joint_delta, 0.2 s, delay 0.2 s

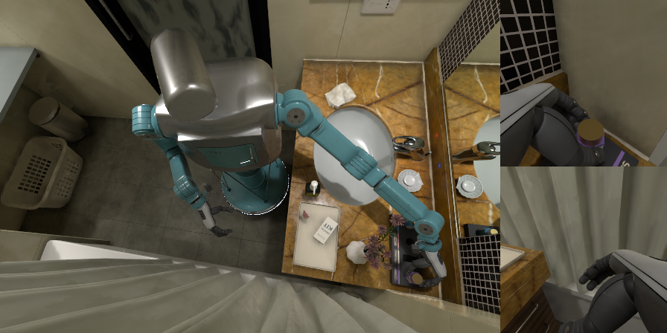R joints -6 12 -23 136 16 -66 50, 361 -33 859, 2 70 -71, 99 -9 -7, 64, tips 15 7 124, 22 86 126, 4 86 125. L joints 39 43 16 45 56 -49 14, 581 628 853, 47 -43 -77, -64 -77 3, 32, tips 16 -18 124, 21 -66 126, 5 -65 125. Torso joints 287. Base. Camera 505 188 1880, -34 -12 -93, 2 99 -13

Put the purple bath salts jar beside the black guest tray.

R501499500499500500500501t500499500i500500500m500500500 L508495499476505513480485t501473493i499518494m500510496 B500500500
